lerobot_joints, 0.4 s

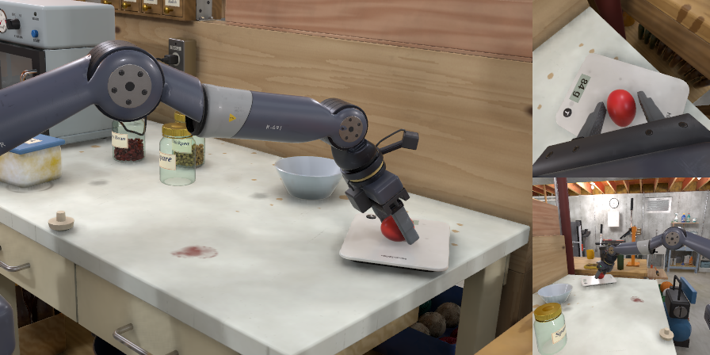R joints -73 77 21 0 48 0, 292 771 40, 16 54 -82, 96 -29 0, 59. Torso joints 431. Camera 1008 -115 455, -74 61 -29, 63 78 4
{"j1.pos": -73.2, "j2.pos": 76.7, "j3.pos": 20.9, "j4.pos": 0.2, "j5.pos": 47.7, "j6.pos": -0.3, "grip.pos": 54, "t1.pos": 431.4}

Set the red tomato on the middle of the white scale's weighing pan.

{"j1.pos": -73.2, "j2.pos": 76.7, "j3.pos": 20.9, "j4.pos": 0.2, "j5.pos": 47.7, "j6.pos": -0.3, "grip.pos": 61, "t1.pos": 431.4}
